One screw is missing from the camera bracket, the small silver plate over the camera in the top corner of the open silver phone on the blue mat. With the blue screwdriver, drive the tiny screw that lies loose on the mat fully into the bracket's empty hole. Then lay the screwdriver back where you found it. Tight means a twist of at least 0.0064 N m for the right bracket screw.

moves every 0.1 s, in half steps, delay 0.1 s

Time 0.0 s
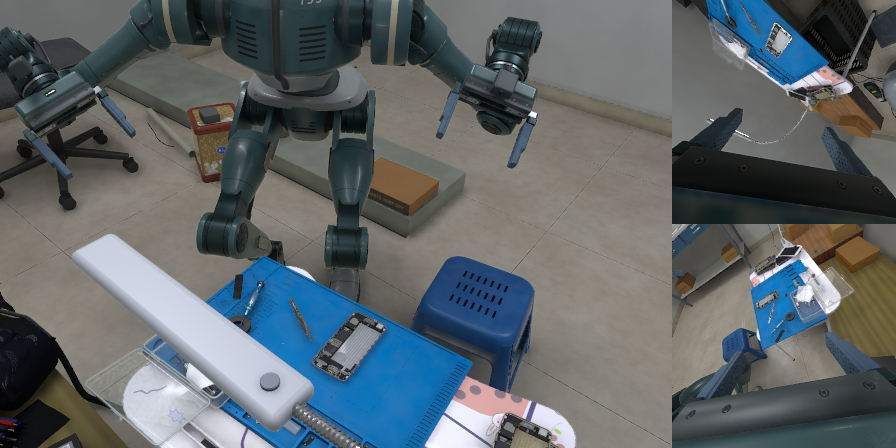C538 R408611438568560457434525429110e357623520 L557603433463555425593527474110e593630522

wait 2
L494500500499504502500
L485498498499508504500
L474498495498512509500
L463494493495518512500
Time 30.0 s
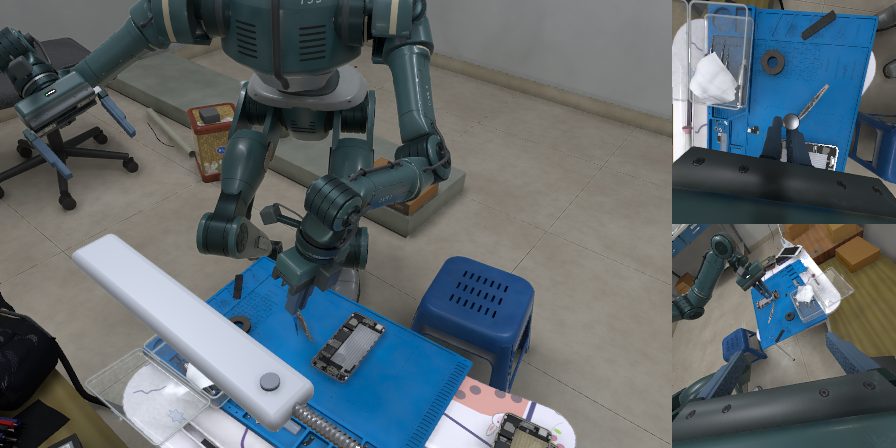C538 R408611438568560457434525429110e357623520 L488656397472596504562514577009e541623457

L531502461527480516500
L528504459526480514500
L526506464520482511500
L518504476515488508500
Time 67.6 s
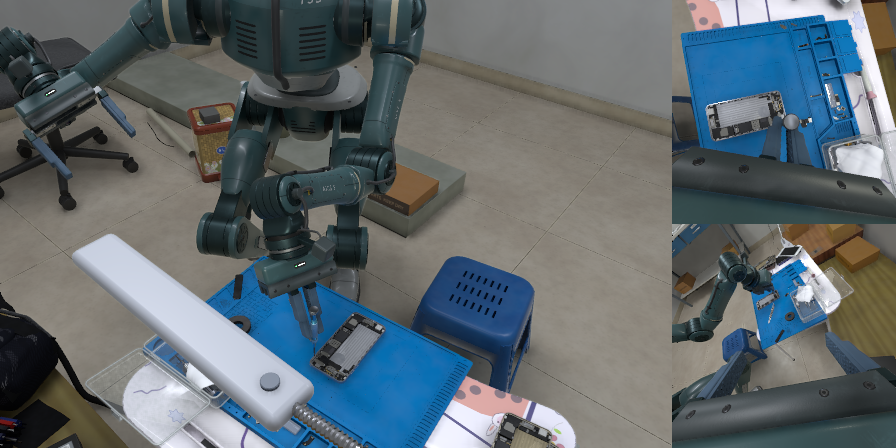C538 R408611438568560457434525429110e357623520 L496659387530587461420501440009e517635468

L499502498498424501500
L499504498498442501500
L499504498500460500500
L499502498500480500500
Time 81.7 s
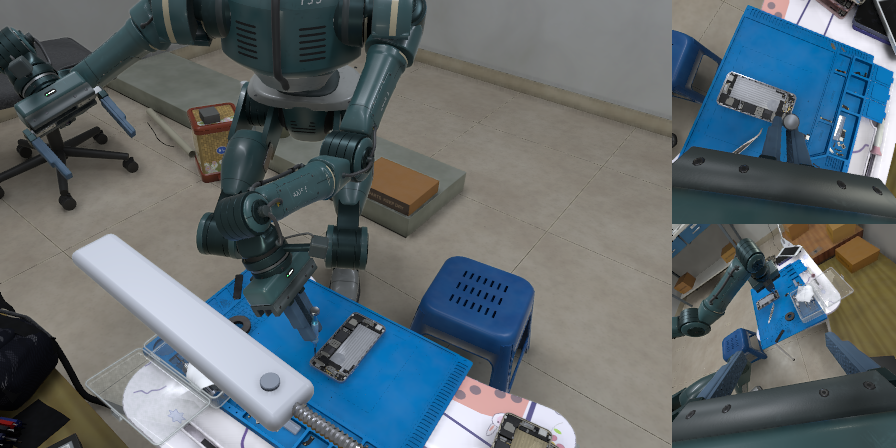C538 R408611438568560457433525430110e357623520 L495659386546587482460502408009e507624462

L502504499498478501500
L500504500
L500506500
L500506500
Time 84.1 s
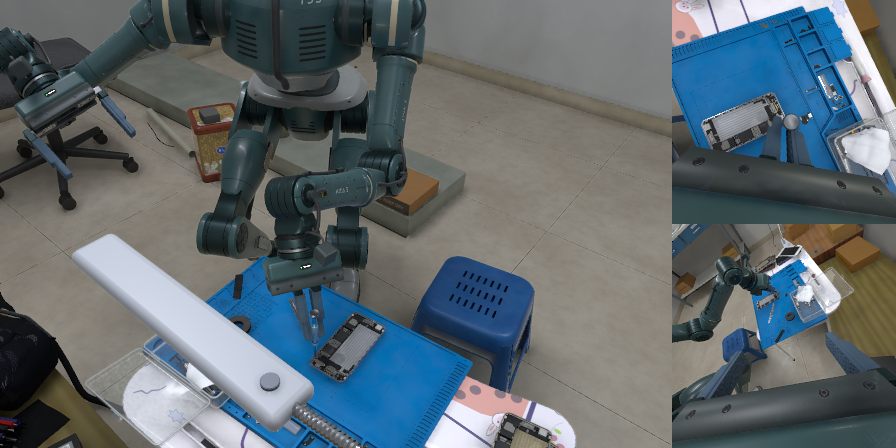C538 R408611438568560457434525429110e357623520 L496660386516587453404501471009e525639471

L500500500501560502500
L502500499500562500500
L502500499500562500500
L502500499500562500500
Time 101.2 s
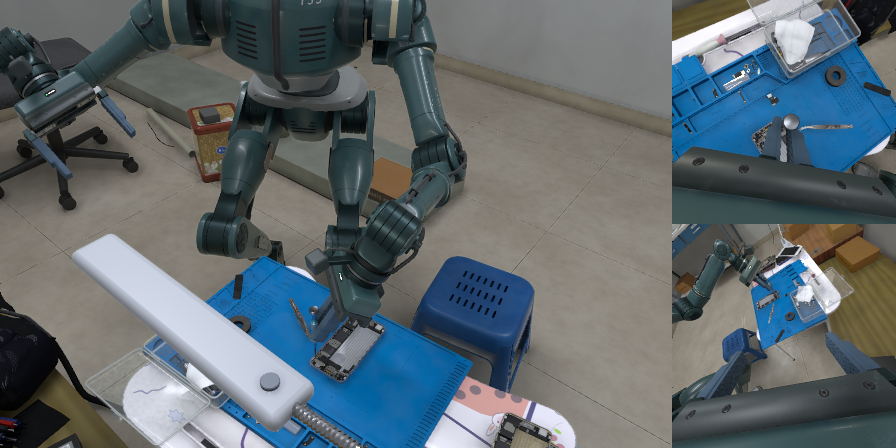C538 R408611438568560457434525429110e357623520 L496658386454587485472501596009e549626460

L498500501501392502500
L498500501500392500500
L498500501500392500500
L498500501500392500500
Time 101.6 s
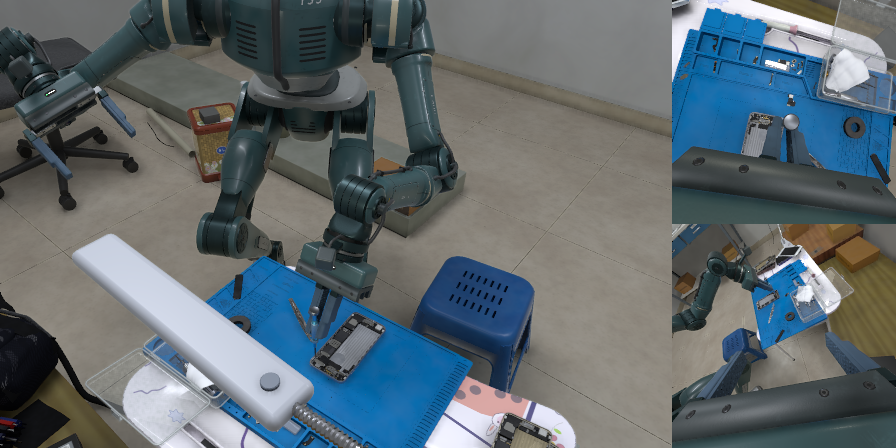C538 R408611438568560457434525429110e357623520 L496658386477587457413501549009e548636468

L498500501500392500500
L498500501500392500500
L501500502499390498500
L501500502499392498500
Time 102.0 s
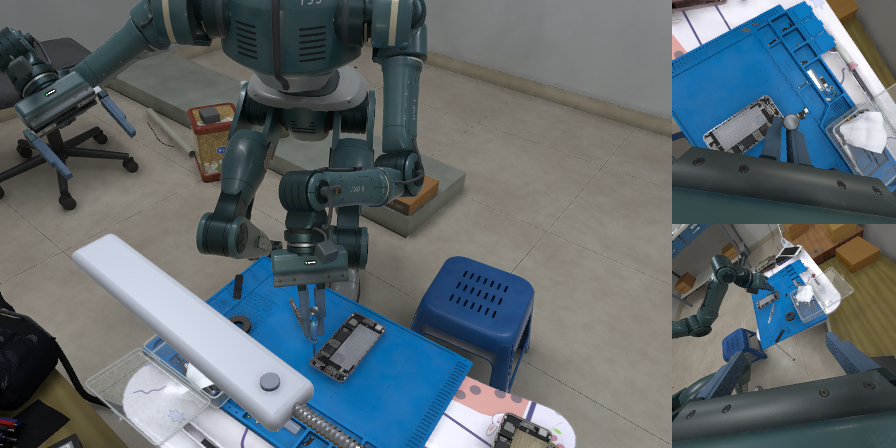C538 R408611438568560457434525429110e357623520 L496658386513587453403500474009e533638469

L500500500500394500500
L500502500500402500500
L499502498500416500500
L499502498500434500500
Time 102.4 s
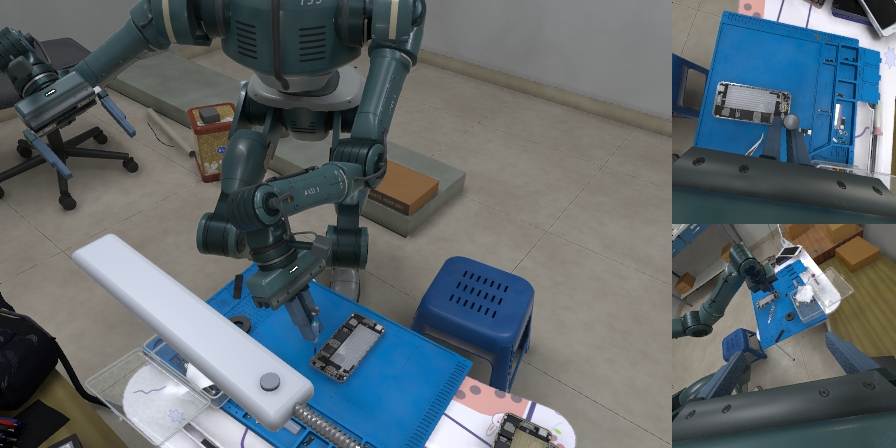C538 R408611438568560457433525429110e357623520 L496659386539587471439501421009e514629464

L501502498500452500500
L502504499500472500500
L500504500500488500500
L500504500
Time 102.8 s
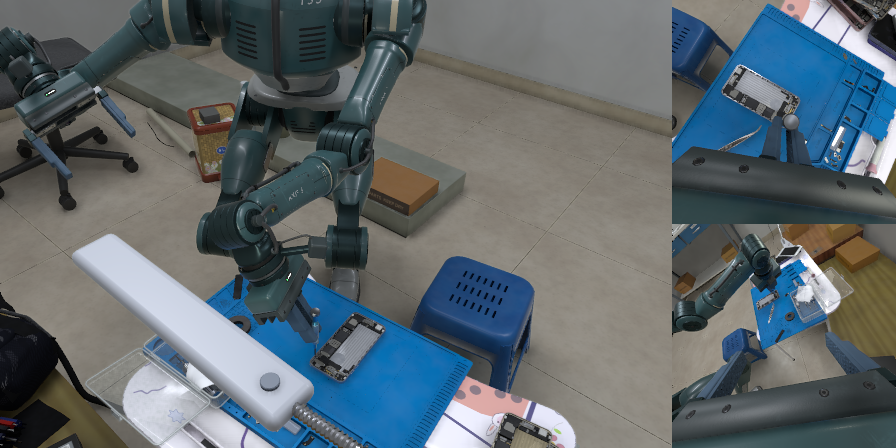C538 R408611438568560457434525429110e357623520 L496659386548587488472501404009e506618459

L500506500
hold
L500504500
hold
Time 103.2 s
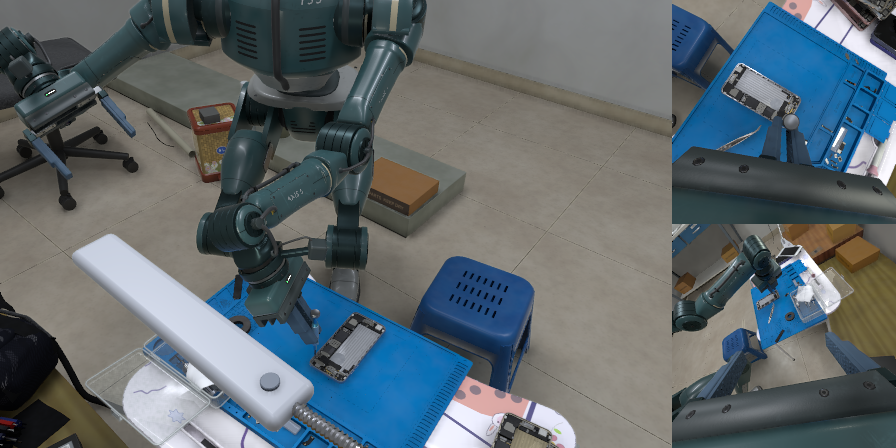C538 R408611438568560457434525429110e357623520 L496660386548587488473501404009e506618459

hold
L500502500500504500500
L500502500500508500500
L502502499500512500500
L502502499500516500500
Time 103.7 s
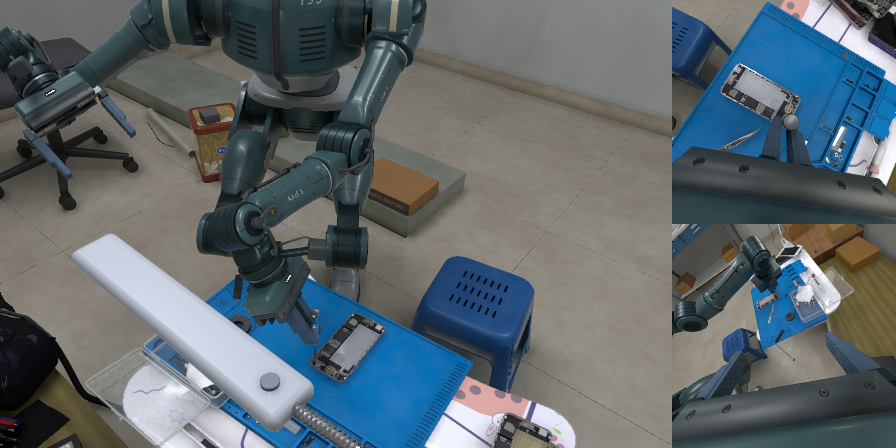C538 R408611438568560457434525429110e357623520 L496660386548587486470501405009e506619459

L502502499500522500500
L500502500500526500500
L500502500500530500500
L500502500500532500500
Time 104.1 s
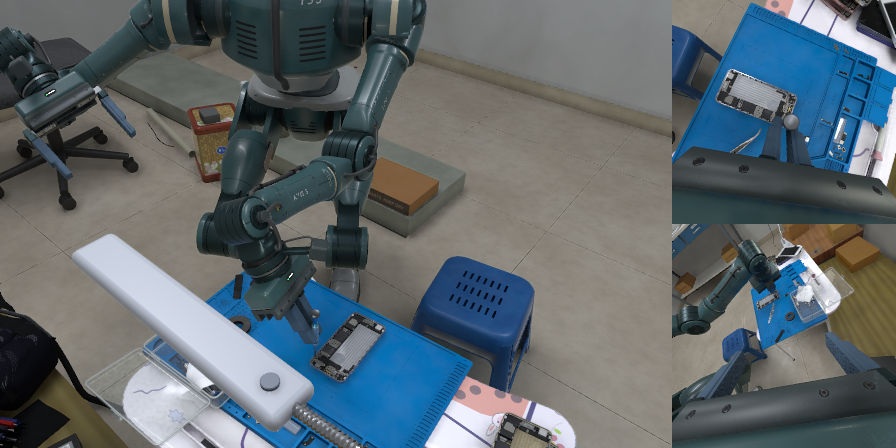C538 R408611438568560457434525429110e357623520 L496660386546587481459501409009e509624461

L501502502500534500500
L501502502500536500500
L502502499500538500500
L502502499500540500500e538522510
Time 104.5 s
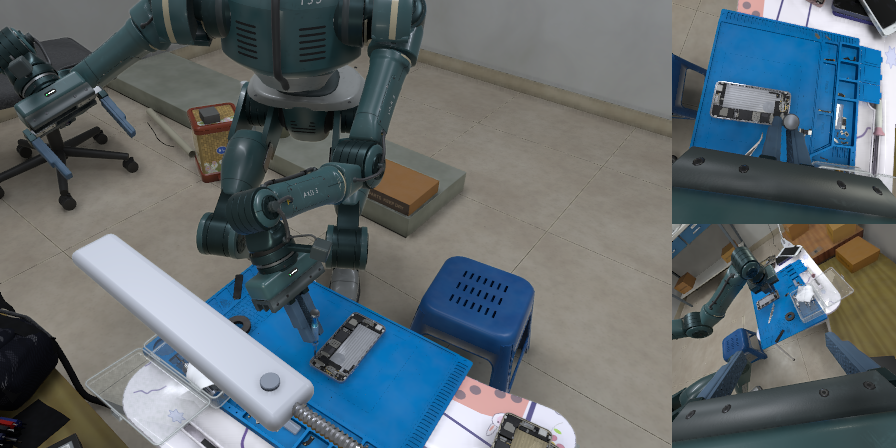C538 R408611438568560457434525429110e357623520 L496660386539587469436501423009e514631465

L500502500502542499500
L500502500502544499500
L500500500501546502500
L502500501501546502500
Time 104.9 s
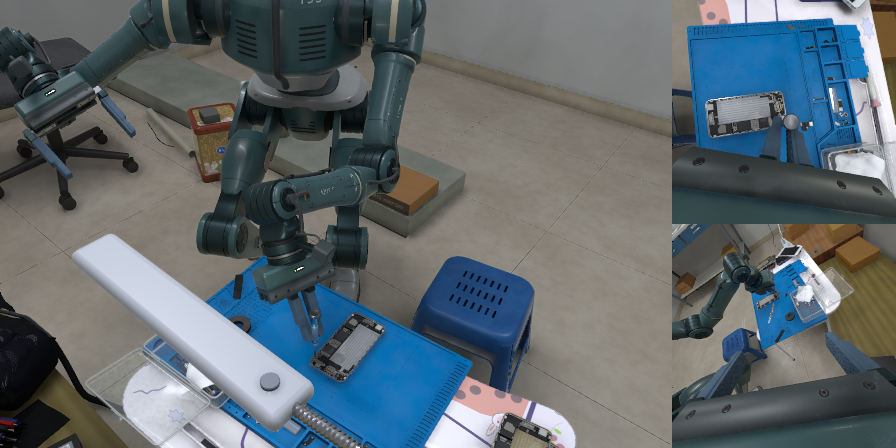C538 R408611438568560457434525429110e357623520 L496660386528587459416501445009e521635467

L502500499500550500500
L499500498500552500500
L500500500500556500500
L502500499500558500500
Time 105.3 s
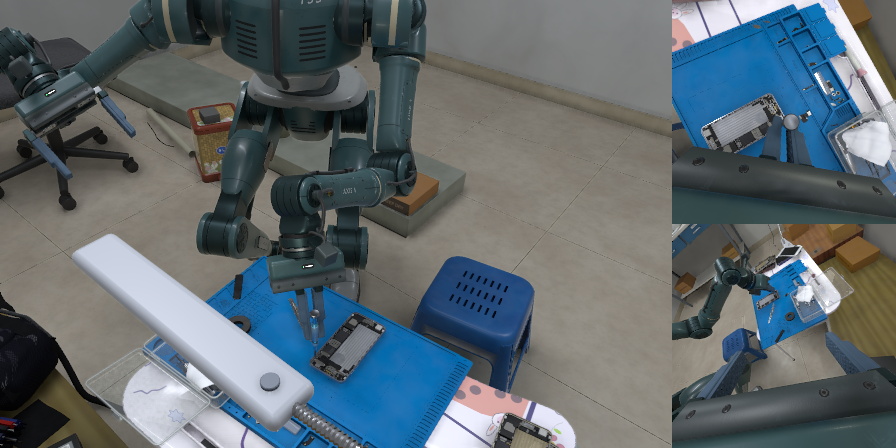C538 R408611438568560457434525429110e357623520 L496660386512587452402501478009e530639470

L502500499500560500500
L502500499500560500500
L500500500500560500500
L502500499500558500500
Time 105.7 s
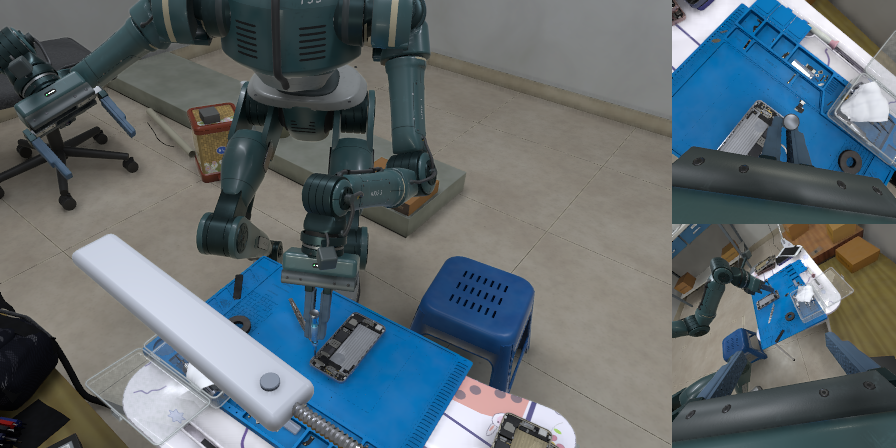C538 R408611438568560457434525429110e357623520 L496660386491587452402501521009e540639471

L501500498500556500500
L501500498500554500500
L500500500501554502500
L500500500501552502500
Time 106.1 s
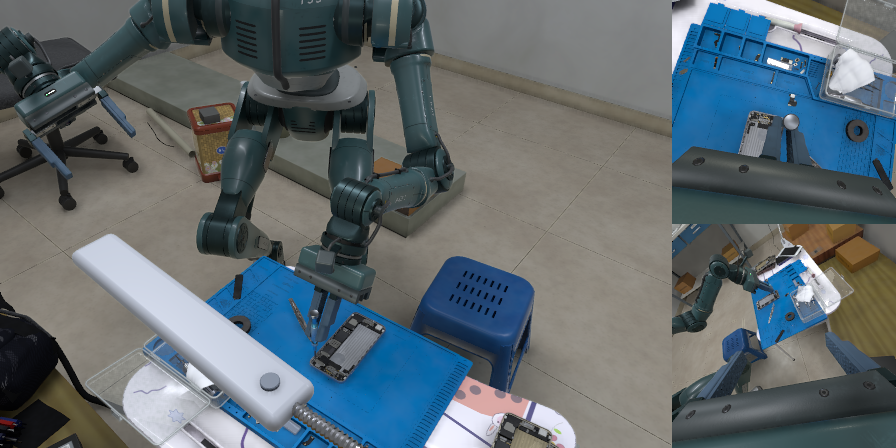C538 R408611438568560457434525429110e357623520 L496660386473587460418501558009e547637469

L502500499500552500500
L500500500500552500500
L500500500500552500500
L500500500500552500500
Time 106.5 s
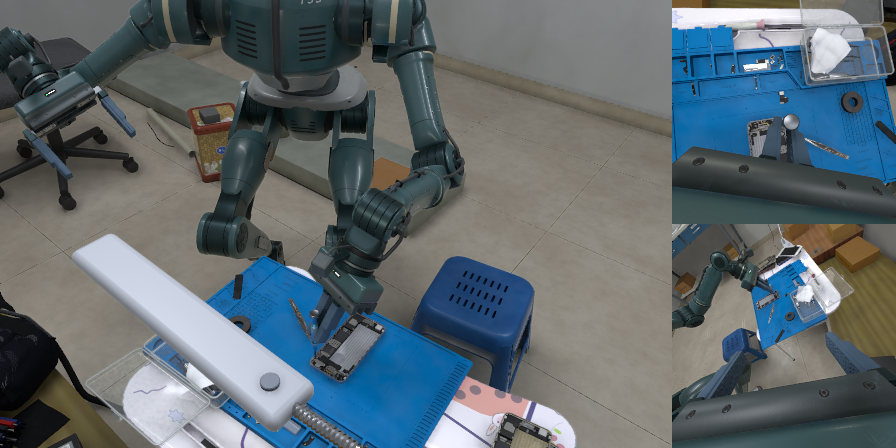C538 R408611438568560457434525429110e357623520 L496660386459587473445500584009e551632466

L500500500498552501500
L500500500498550501500
L500500500499550498500
L500500500499548498500
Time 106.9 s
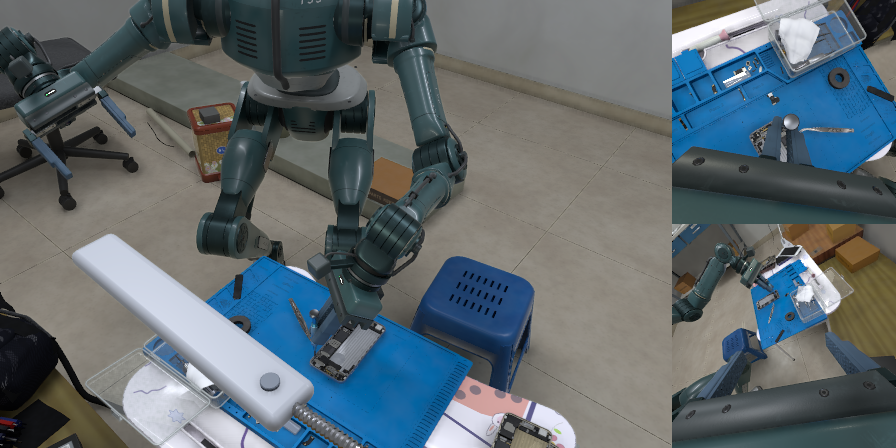C538 R408611438568560457434525429110e357623520 L496660386452587490479500598009e550627461

L500500500500544500500
L499500498500538500500
L501500498500530500500
L500500500500524500500
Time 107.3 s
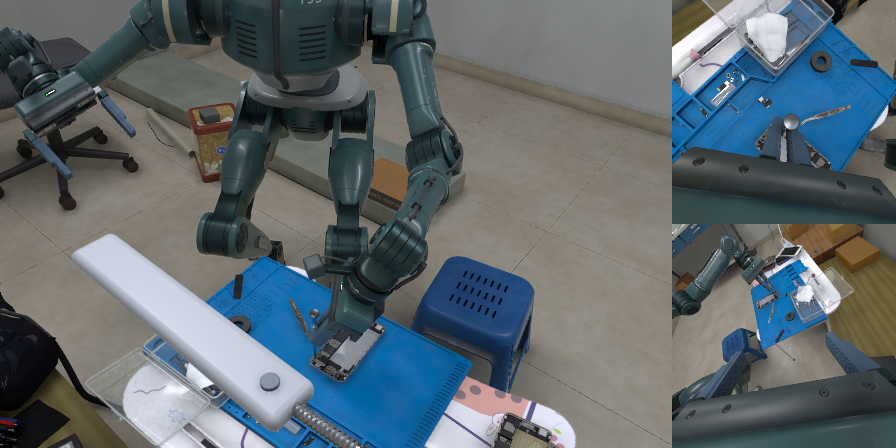C538 R408611438568560457434525429110e357623520 L496660386451587505511500599009e545619454

L500500500498518501500
L500500500498514499500
L500498500500508500500
L500492500500500500500
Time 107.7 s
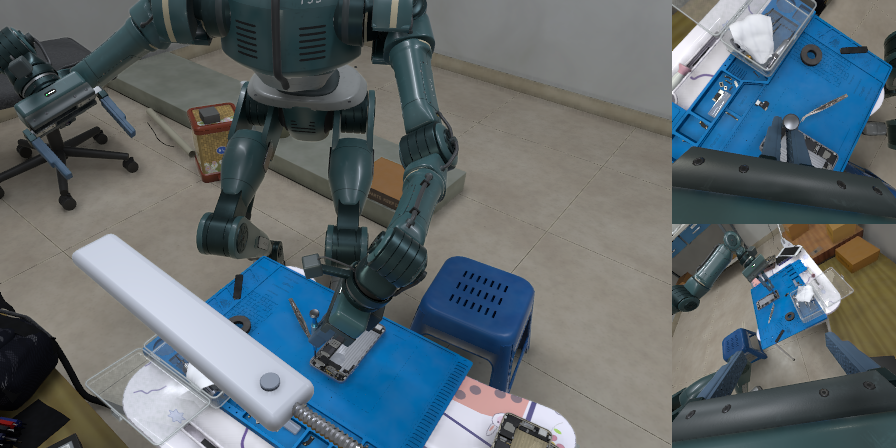C538 R408611438568560457434525429110e357623520 L496660386452587512525501597009e542615452

L500490500500484500500
L501492502500464500500
L500496500500442500500
L500498500500422500500
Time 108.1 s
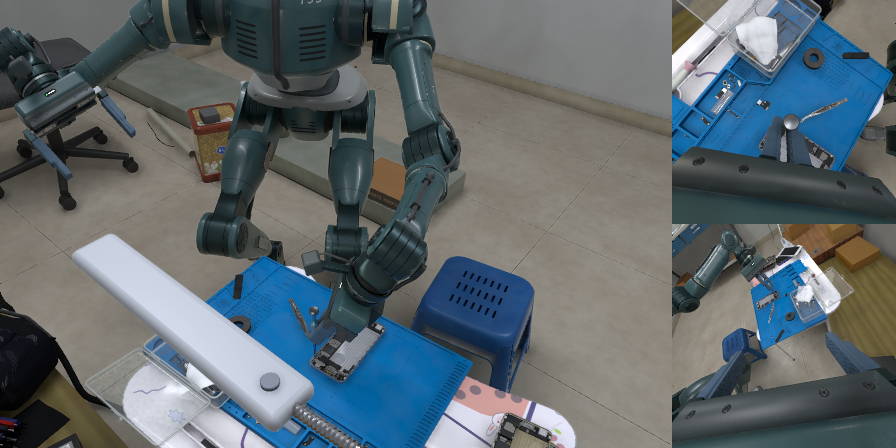C538 R408611438568560457434525429110e357623520 L496658386452587507515501599009e545618454

L500500500502408499500
L498500501502398501500
L498500501501392502500
L498500501500392500500
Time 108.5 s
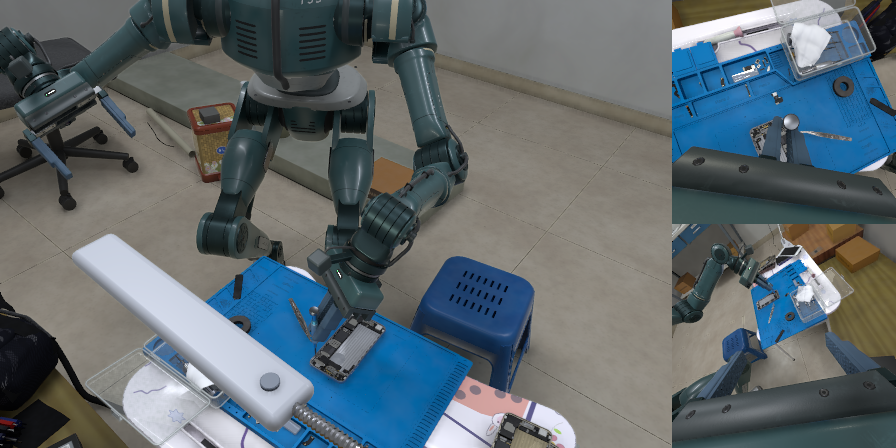C538 R408611438568560457434525429110e357623520 L496658386457588477454501589009e551630464

L498500501500392500500
L498500501500392500500
L499500502500392500500
L501500502500390500500
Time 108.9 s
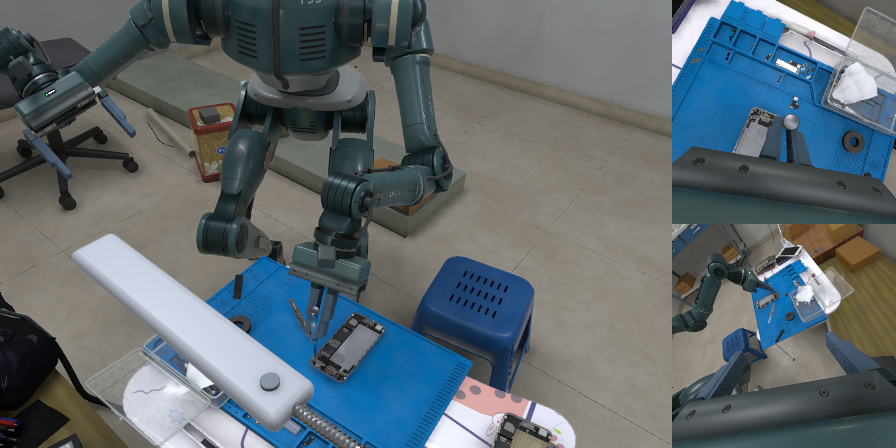C538 R408611438568560457434525429110e357623520 L496658386485587453405501531009e544637469

L500500500500390500500
L500500500499392498500
L500500500501394498500
L500500500500396500500
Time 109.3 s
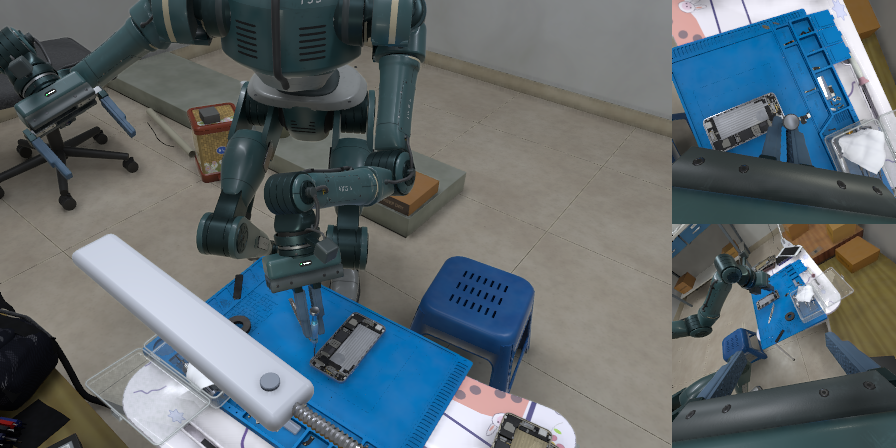C538 R408611438568560457434525429110e357623520 L496658386518587455406501465009e526636467

L500500500500408500500
L500502500499424498500
L499502498499444498500
L499504498498462501500
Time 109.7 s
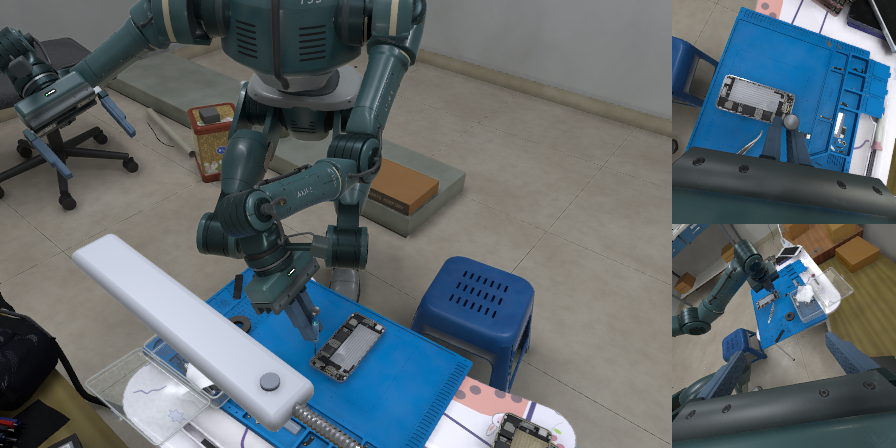C538 R408611438568560457433525429110e357623520 L496659386545587480456502410009e510623461

L501504498499480502500
L502504499
L500504500500500500500
L500508500
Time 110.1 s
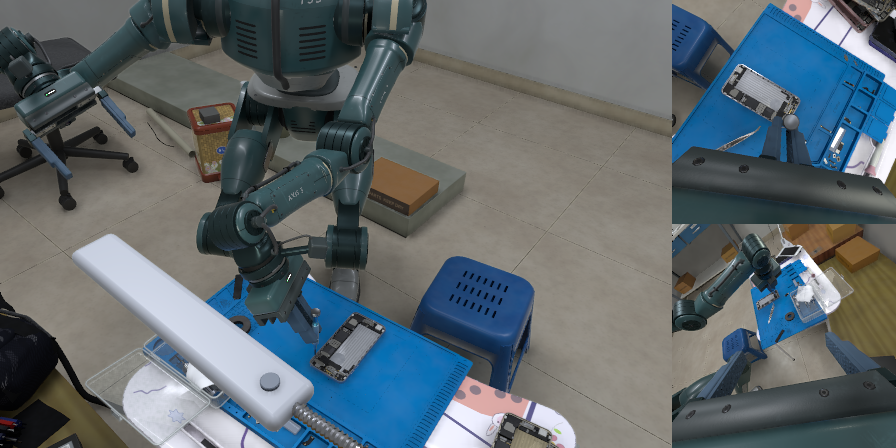C538 R408611438568560457434525429110e357623520 L496659386548587488473501404009e506618458

hold
hold
hold
L500502500500504500500
L500502500500508500500
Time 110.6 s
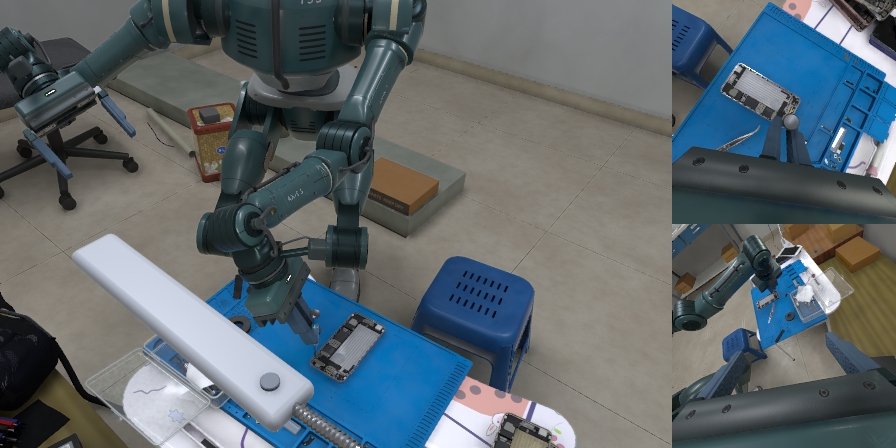C538 R408611438568560457434525429110e357623520 L496660386548587487473501404009e506618458

L500502500500512500500
L500502500500516500500
L501502502500522500500
L501502502501526502500
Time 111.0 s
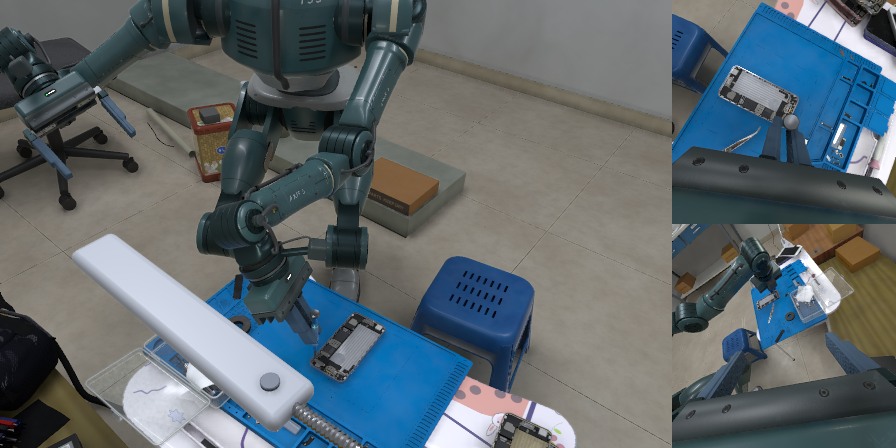C538 R408611438568560457434525429110e357623520 L496660386547587483465501406009e507621460

L501502502502530501500
L500502500502532499500e530528511
L500502500500536500500
L502502499500536500500
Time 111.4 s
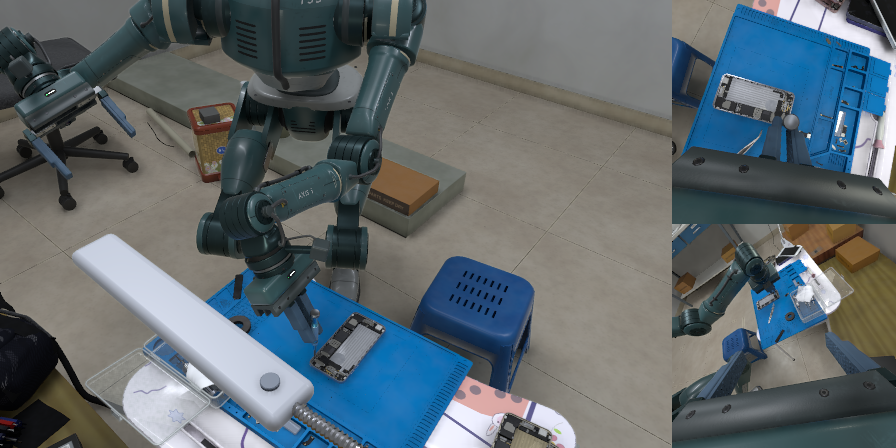C538 R408611438568560457434525429110e357623520 L496660386543587476449501414009e512627463

L502502499500538500500
L502502499500540500500
L500500500500542500500
L500502500502542499500
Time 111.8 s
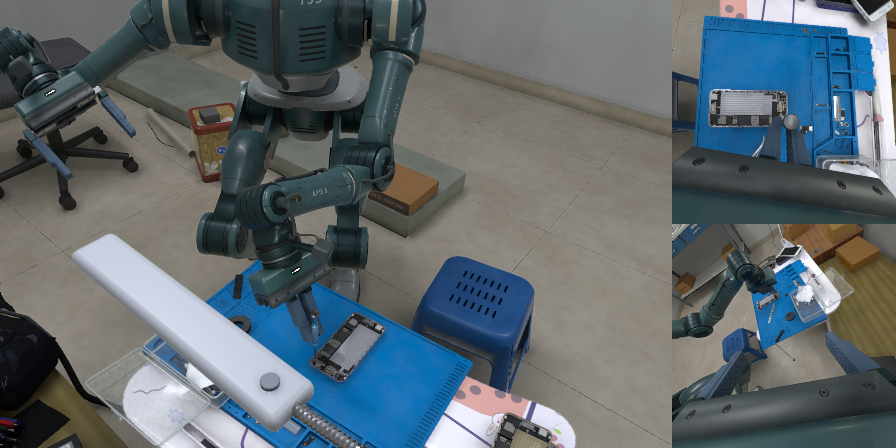C538 R408611438568560457434525429110e357623520 L496660386534587464426501433009e519633465

L500502500500546500500
L502500499500548500500
L502500499500550500500
L502500499500552500500
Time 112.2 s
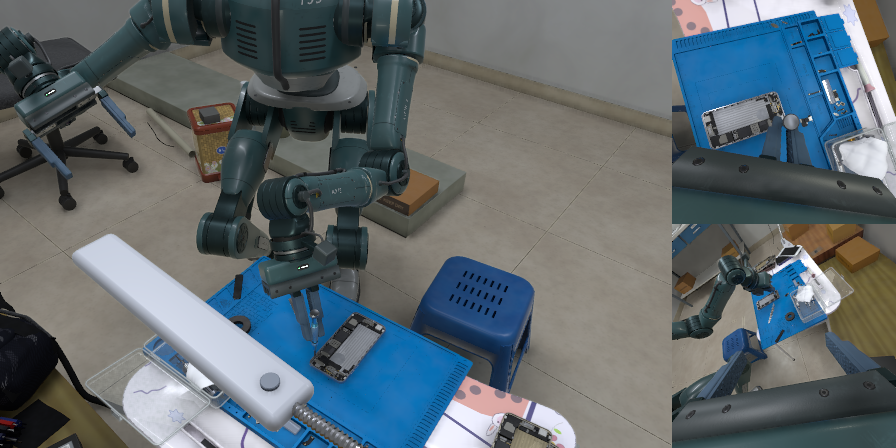C538 R408611438568560457434525429110e357623520 L496660386520587455408501460009e527637468

L500500500500556500500
L500500500500558500500
L502500499500560500500
L502500499500562500500
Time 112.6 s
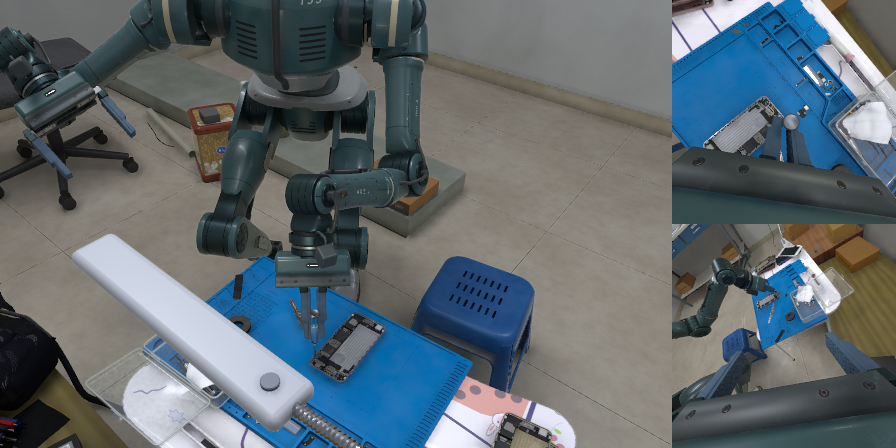C538 R408611438568560457434525429110e357623520 L496660386502587451400501499009e536639470

L500500500501560502500
L500500500501558502500
L501500498500556500500
L501500498500556500500
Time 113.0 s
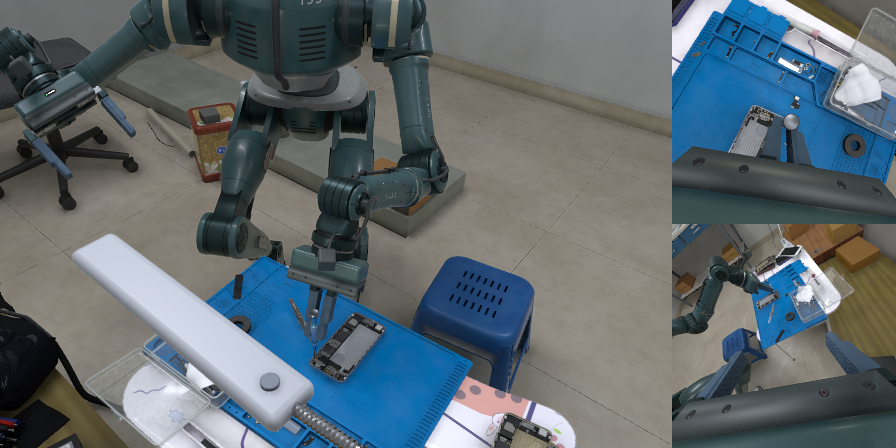C538 R408611438568560457434525429110e357623520 L496660386480587455409500541009e545638470

L502500499500554500500
L502500499500552500500
L500500500500552500500
L500500500500552500500
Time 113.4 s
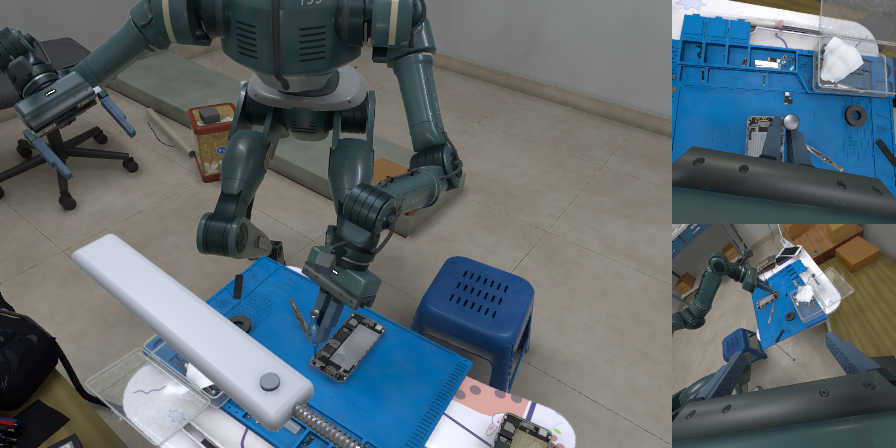C538 R408611438568560457434525429110e357623520 L496660386465587466431500573009e551634468

L500500500500552500500
L500500500500552500500
L500500500500550500500
L500500500498550501500
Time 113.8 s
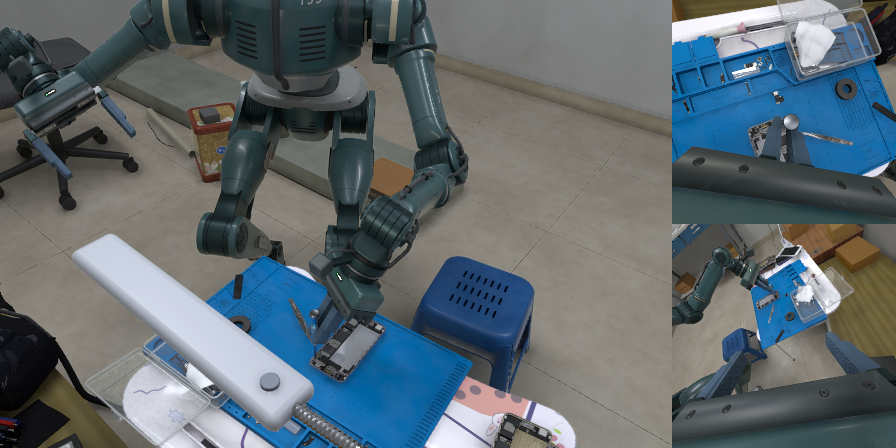C538 R408611438568560457434525429110e357623520 L496660386455587480458500591009e551629463

L500500500498550499500
L500500500499548498500
L499500498500542500500
L499500498500538500500
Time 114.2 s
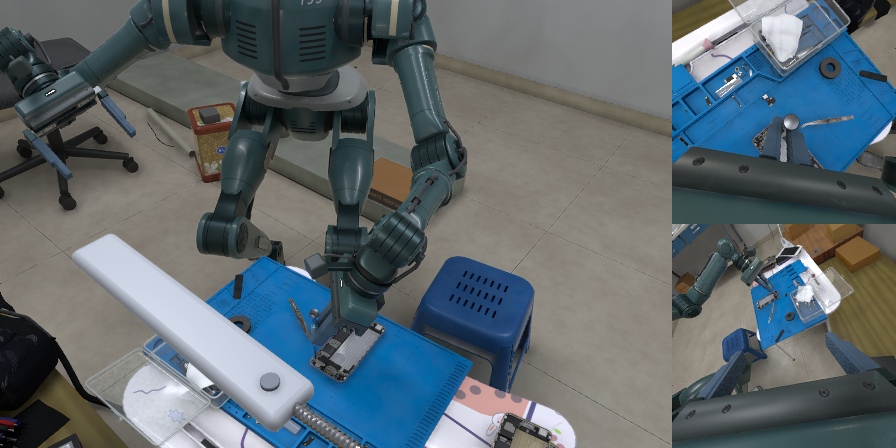C538 R408611438568560457434525429110e357623520 L496660386451587498497500600009e548623457

L500500500500532500500
L500500500500524500500
L500500500498518501500
L500500500498514499500
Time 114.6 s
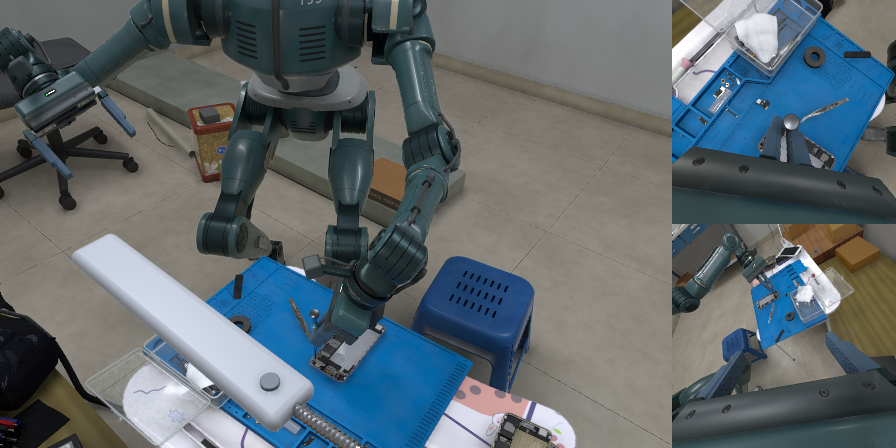C538 R408611438568560457434525429110e357623520 L496660386452587510520500598009e543616453

L500496500
L500492500502500499500
L500490500500484500500
L500492500500464500500
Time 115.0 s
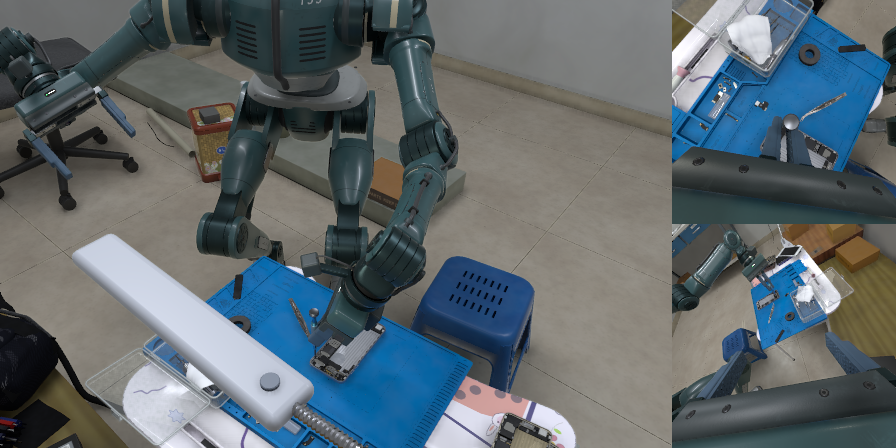C538 R408611438568560457434525429110e357623520 L496659386453587513526500596009e542615451

L501496502500440500500
L500498500501422502500
L500500500501408502500
L500500500502398499500
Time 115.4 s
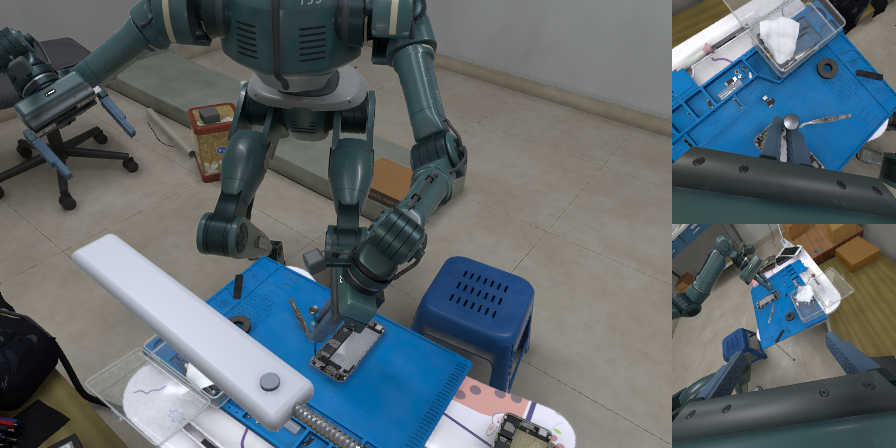C538 R408611438568560457434525429110e357623520 L496658386452587497496501600009e549624458

L498500501502394499500
L498500501500392500500
L496500501500392500500
L498500501500390500500
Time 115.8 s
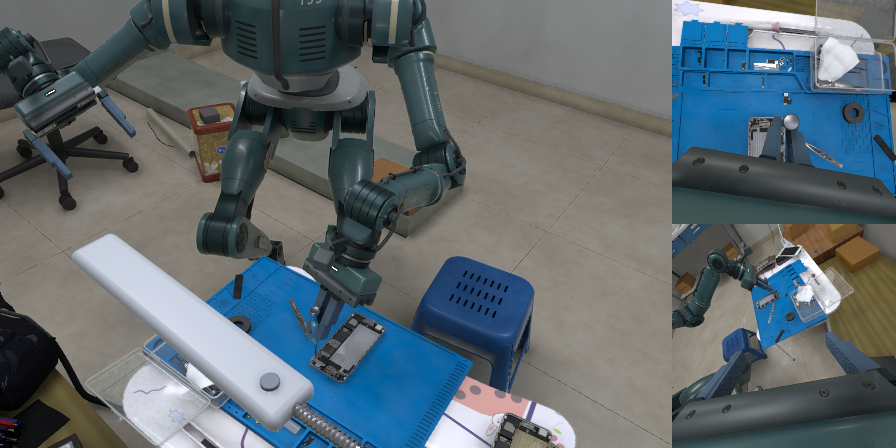C538 R408611438568560457434525429110e357623520 L496658386469587463424501565009e551634467

L498500501500390500500
L501502502500390500500
L501500502500392500500
L500500500499392498500
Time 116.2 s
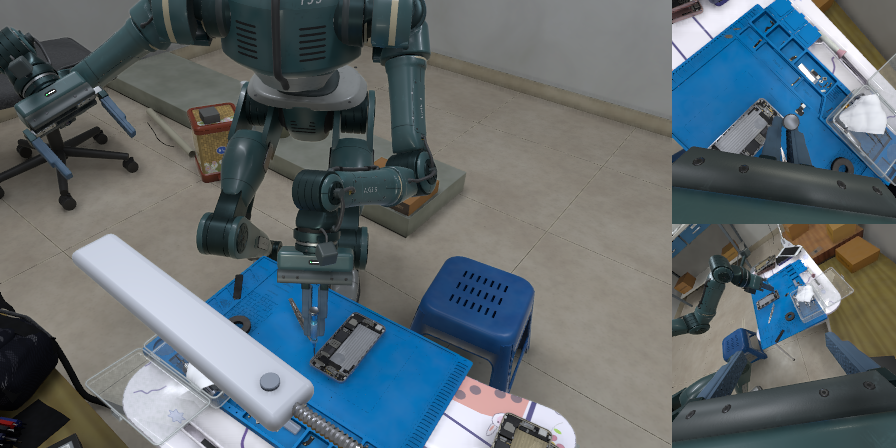C538 R408611438568560457434525429110e357623520 L496658386504587452400501493009e536638468

L500498500499392498500
L498500501499396498500
L500502500498410501500
L499502498498426501500
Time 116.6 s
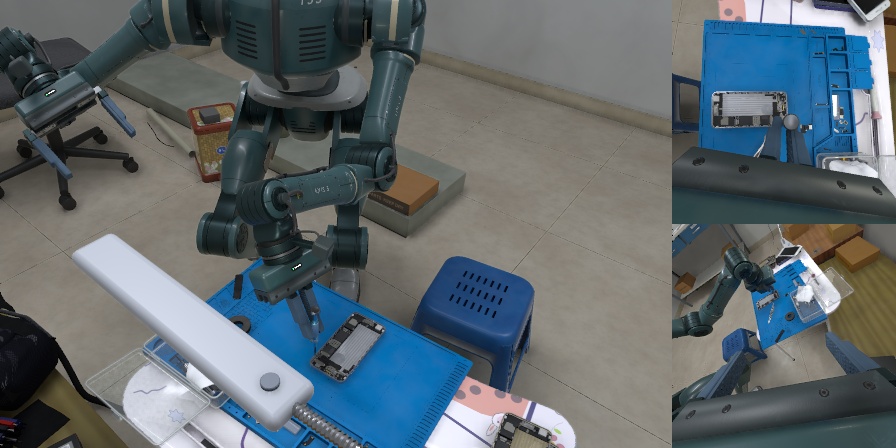C538 R408611438568560457433525429110e357623520 L496658386537587468433502426009e517630464

L501502498500444500500
L499502498500462500500
L502504499500480500500
L500504500
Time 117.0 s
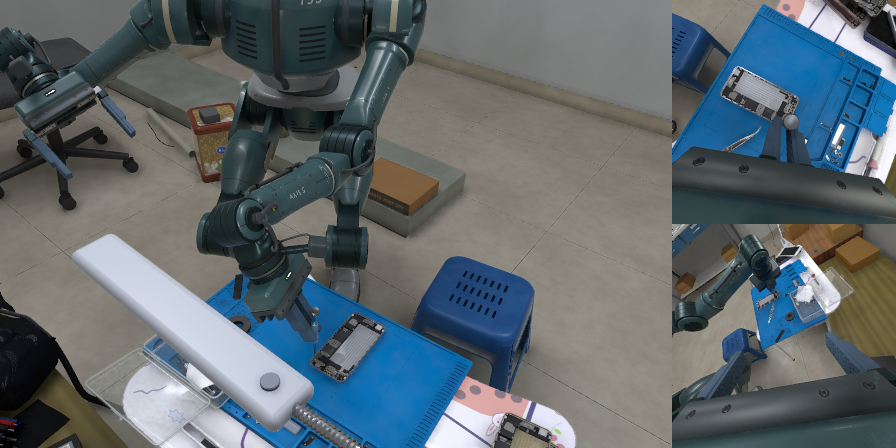C538 R408611438568560457433525429110e357623520 L496659386547587485468502405009e507619458

L500506500
L500506500
hold
L502502499
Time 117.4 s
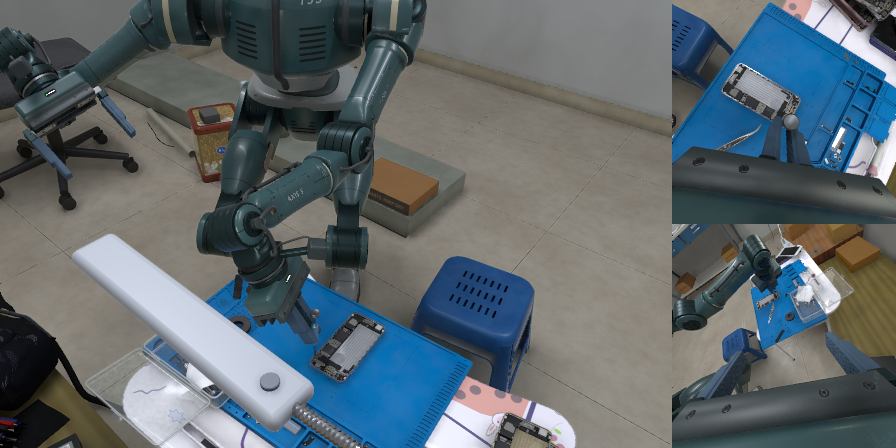C538 R408611438568560457434525429110e357623520 L496660386548587488473501404009e506618458

hold
L500502500
hold
L500502500500504500500
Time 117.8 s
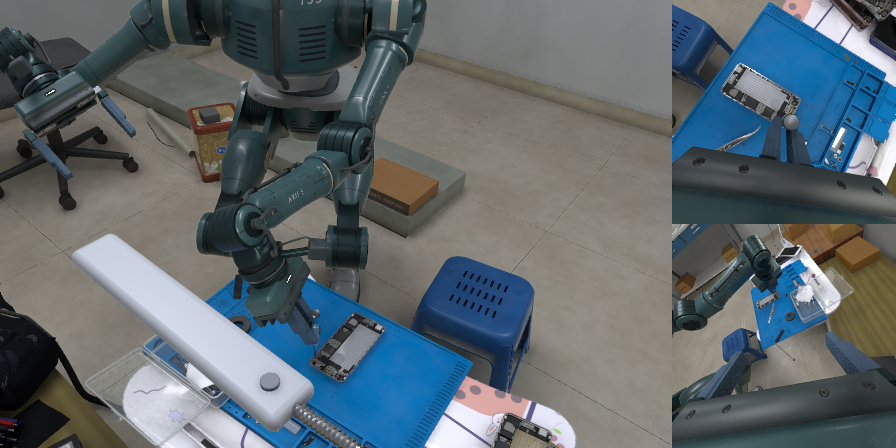C538 R408611438568560457434525429110e357623520 L496660386548587488473501404009e507618458

L500502500500508500500
L502502499500512500500
L502502499500516500500
L500502500500522500500
